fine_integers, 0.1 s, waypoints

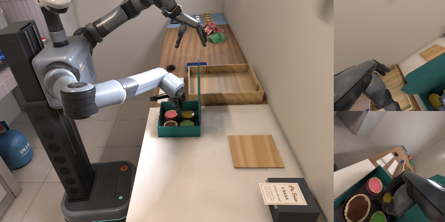R 530 -142 80, 18 5 -98, 4 100 6, 27, tips 17 25 123, 26 69 125, 6 68 124, -13 40 66. L 606 -24 335, 0 0 -100, -100 0 0, 96, tips 17 13 122, 29 -106 123, 6 -107 125, -18 -107 121. Base. Camera 478 -1053 712, 0 82 -57, 100 -5 -8
52951,-14152,8025,705,29565,818,2657,1676,2534,12340,2550,6879,12476,560,6802,12439,-1308,3986,6611,60620,-2359,33523,22169,-22250,-23,9600,1685,1263,12196,2906,-10597,12349,560,-10689,12459,-1799,-10703,12099,0,0,0

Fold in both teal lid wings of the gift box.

52950,-14180,9631,873,29544,712,2660,1682,2480,12340,2533,6794,12500,560,6781,12437,-1318,3985,6665,60594,-2423,33571,22004,-22402,-30,9600,1685,1263,12196,2906,-10597,12349,560,-10689,12459,-1799,-10703,12099,-21,0,-13
